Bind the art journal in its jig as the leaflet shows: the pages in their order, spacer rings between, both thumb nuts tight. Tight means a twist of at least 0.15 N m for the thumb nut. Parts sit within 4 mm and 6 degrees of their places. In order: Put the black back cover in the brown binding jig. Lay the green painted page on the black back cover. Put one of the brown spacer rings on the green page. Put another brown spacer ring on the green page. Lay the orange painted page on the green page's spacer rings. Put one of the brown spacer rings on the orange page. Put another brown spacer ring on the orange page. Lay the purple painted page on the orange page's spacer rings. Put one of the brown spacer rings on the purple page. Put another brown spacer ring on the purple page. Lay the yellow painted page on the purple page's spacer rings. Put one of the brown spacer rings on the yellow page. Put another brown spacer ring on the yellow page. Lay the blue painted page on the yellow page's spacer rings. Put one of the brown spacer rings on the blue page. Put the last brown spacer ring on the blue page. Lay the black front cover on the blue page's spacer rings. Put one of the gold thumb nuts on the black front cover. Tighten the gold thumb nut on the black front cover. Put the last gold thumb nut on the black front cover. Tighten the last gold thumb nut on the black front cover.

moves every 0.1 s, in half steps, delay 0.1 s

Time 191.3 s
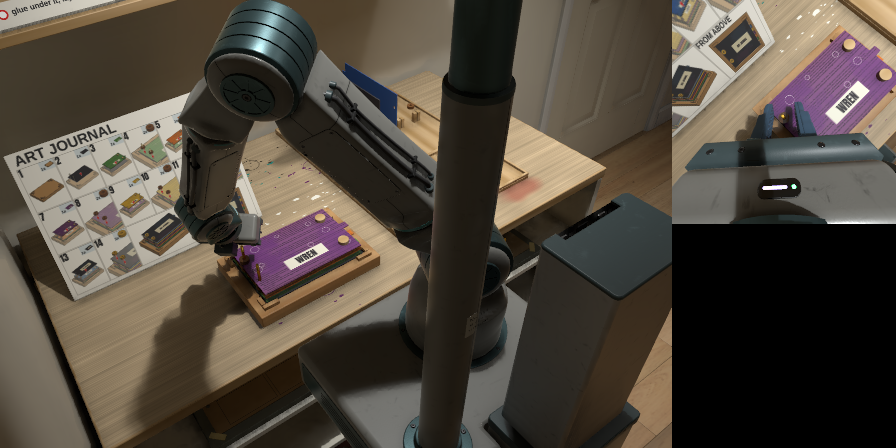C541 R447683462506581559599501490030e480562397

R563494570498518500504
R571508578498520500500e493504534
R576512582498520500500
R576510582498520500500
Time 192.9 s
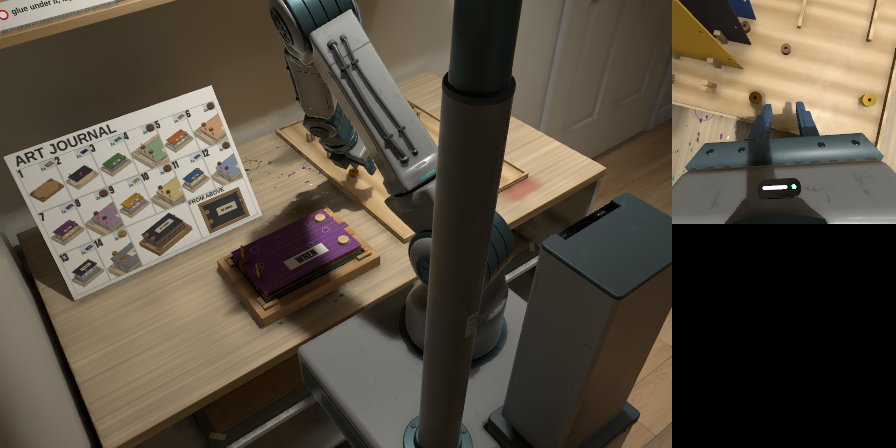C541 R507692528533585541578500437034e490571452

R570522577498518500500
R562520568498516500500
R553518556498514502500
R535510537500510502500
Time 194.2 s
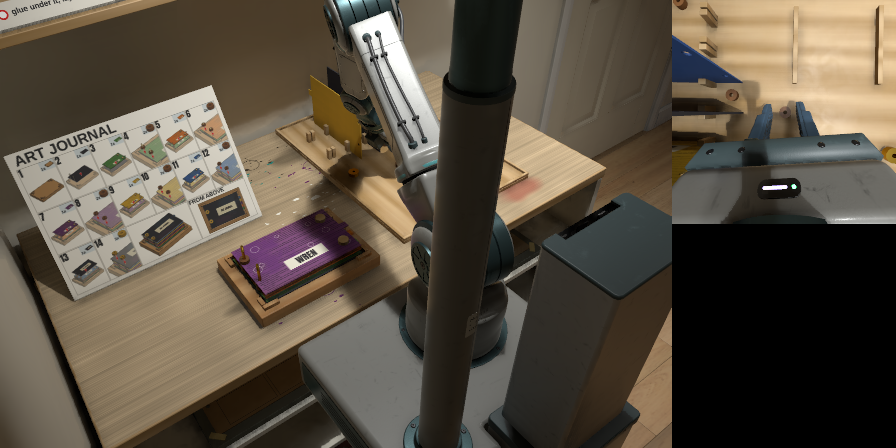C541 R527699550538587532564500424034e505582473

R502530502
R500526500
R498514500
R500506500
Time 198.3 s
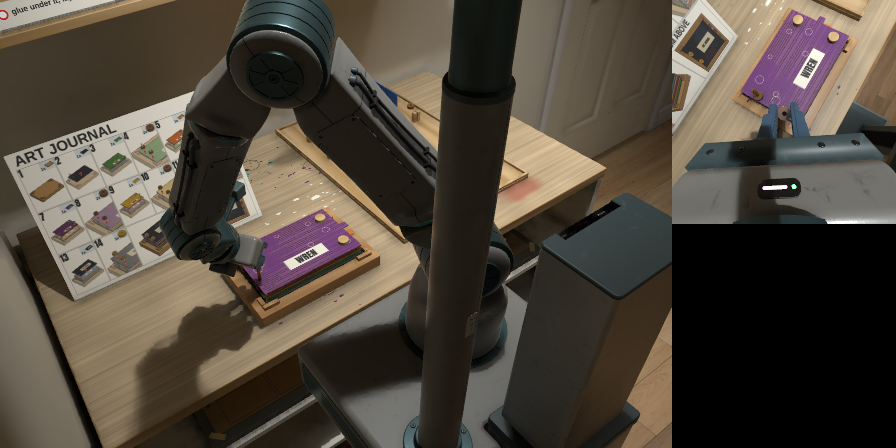C541 R453681444521580556594500465018e484559395

R498500498
hold
hold
hold
hold
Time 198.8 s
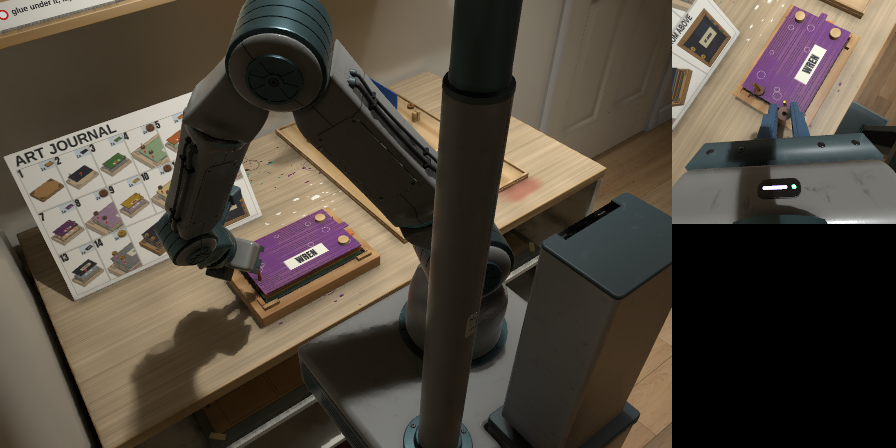C541 R452681443521580556594500466018e484559395

hold
R503502505
R505504513
R509506521
R509506523
R508510517
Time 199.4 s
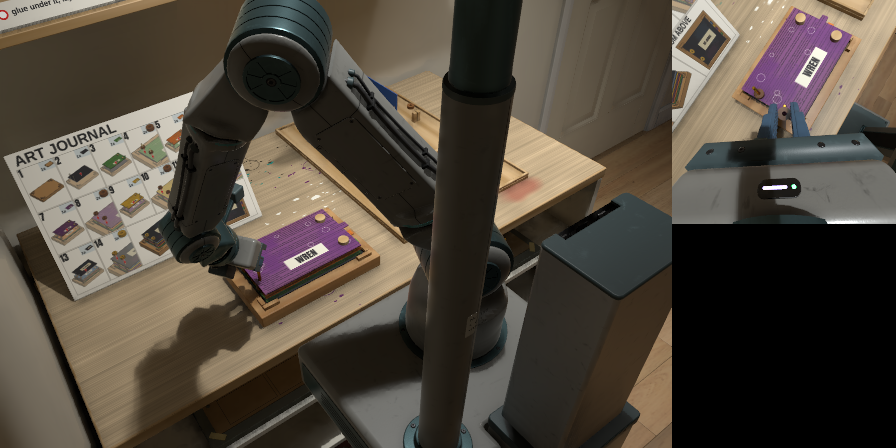C541 R453682446521580556594500466018e483559395

R504512509
R502514502
R502514500
R500516500
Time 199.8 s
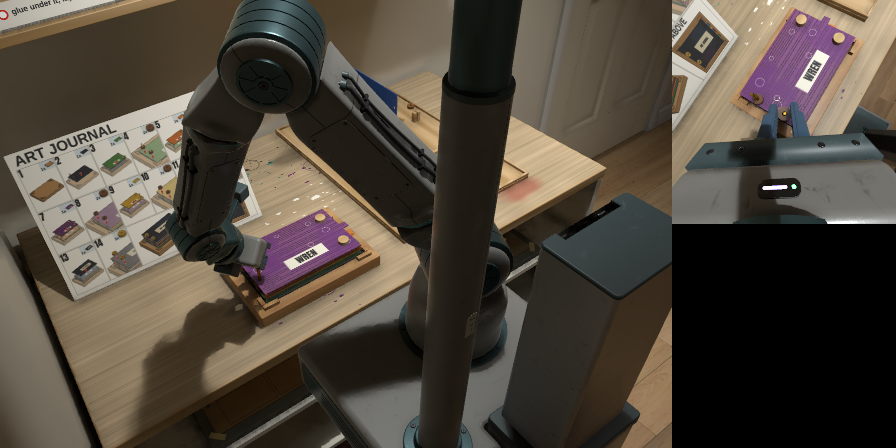C541 R454684448521580556594500466018e481561396

R498518500
R500514498
R502508498
R502504500
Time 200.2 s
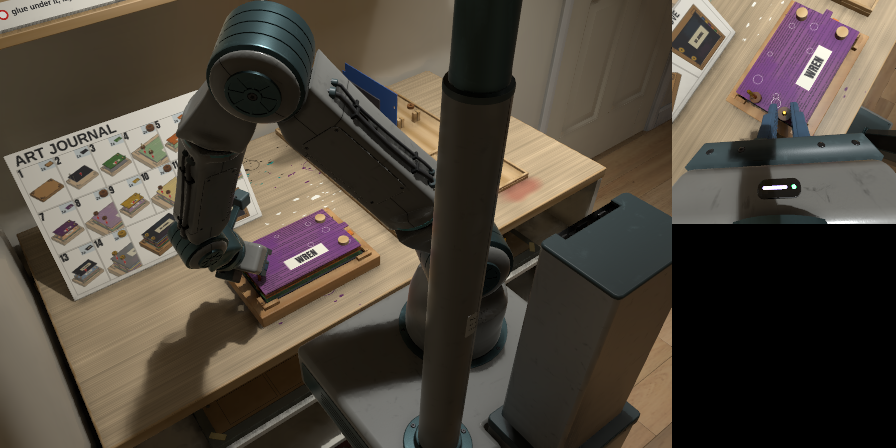C541 R454687448521580556594500466018e478563395

R500504500
hold
hold
hold
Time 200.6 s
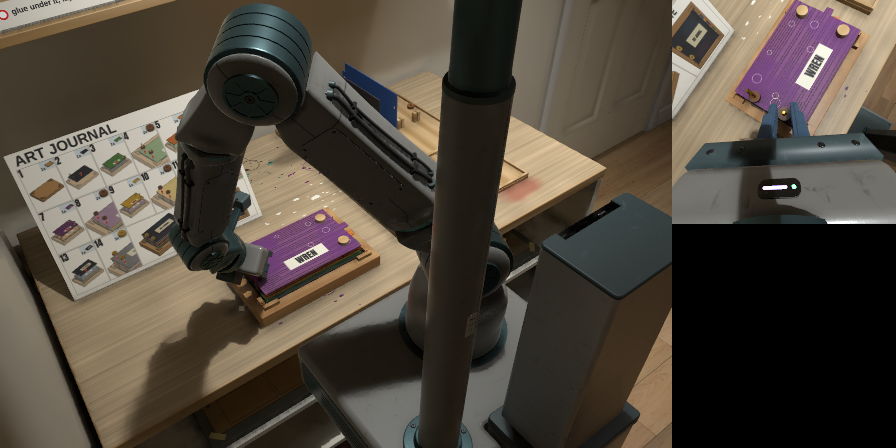C541 R454688448521580556594500466018e478563395

R500514500
R500524500
R500526500
R500518500500500500514
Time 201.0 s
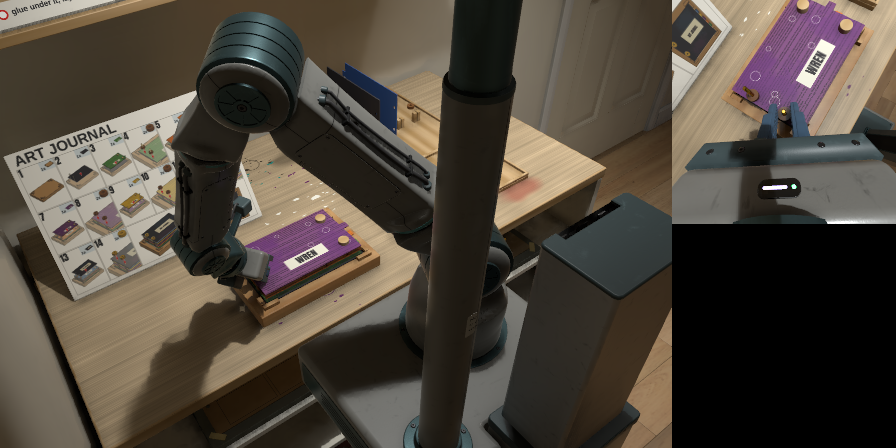C541 R454691448521580556594500466018e475565395

R500512500500500500512
R500504500
hold
hold
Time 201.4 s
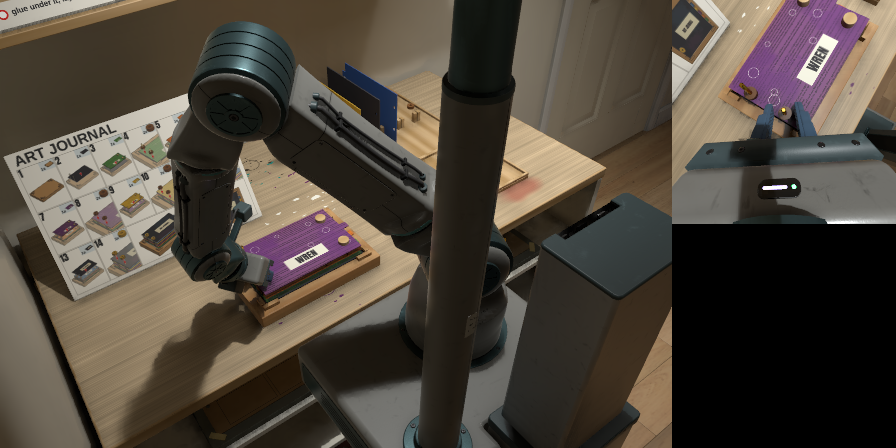C541 R454694448521580556594500466030e473567394

hold
R500492500
R500480502e516486497
R501460504498498500500
R502444508
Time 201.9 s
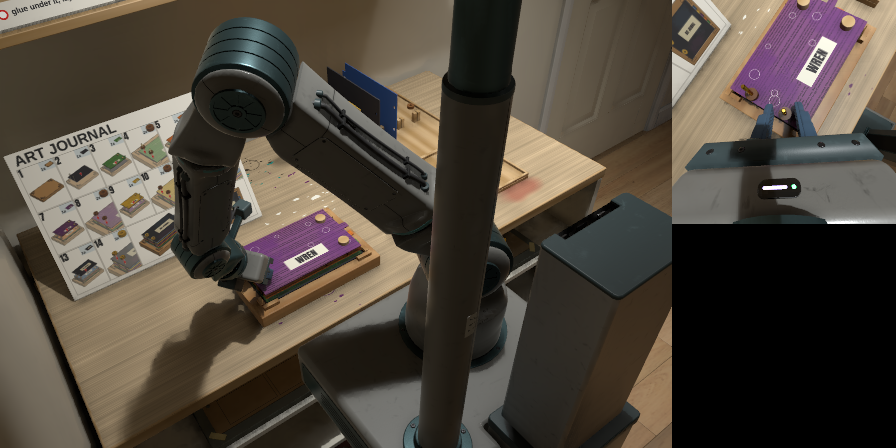C541 R454692448521580556594500466030e475566394

R506440525495496503500
R510450543491492504503
R515472568485488507500
R517492586482484510495
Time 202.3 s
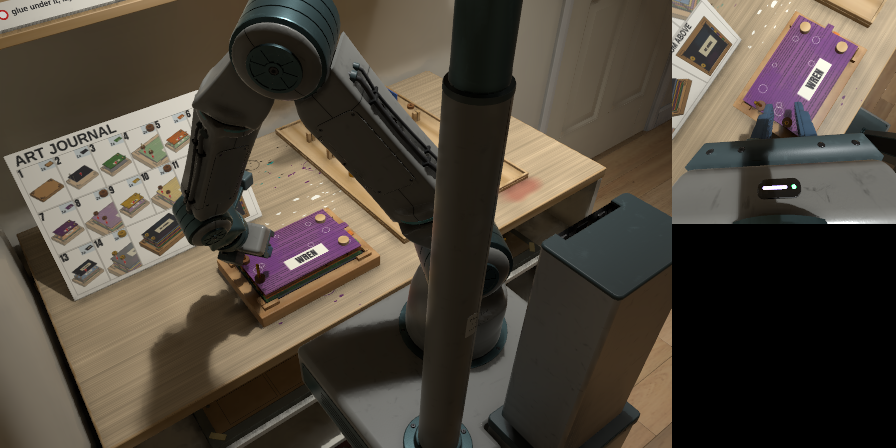C541 R455680453517583553595500469033e486557400

R524506597480480513500
R526510599483478514500
R528510600487476515500
R528512600490476519500
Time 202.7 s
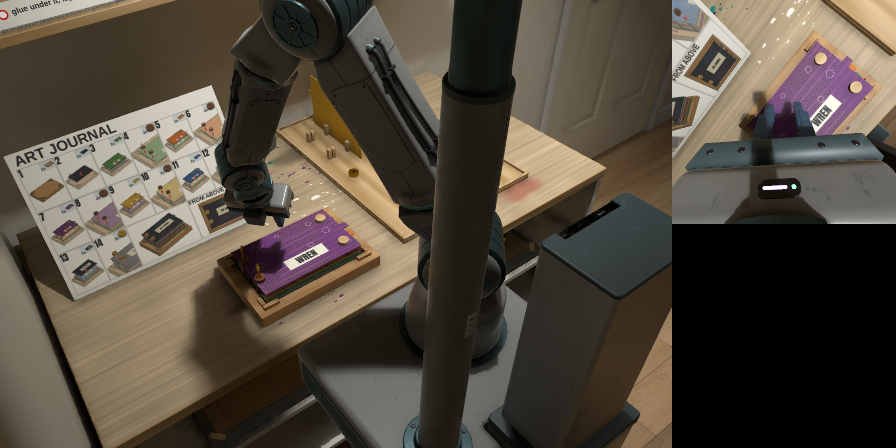C541 R459680470505590544598504480028e493554414

R529510594494476520500
R532508587498478521500
R533508585505478521500
R538510590509476523500e532516571
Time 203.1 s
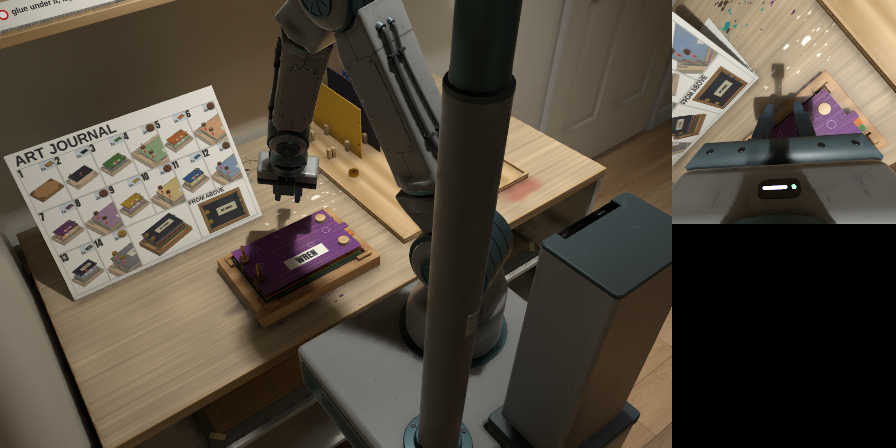C541 R466682493484591538598518499028e501554431

R541510591513476522500
R547508590517478523500
R547506582523480521500
R546506576527482519500
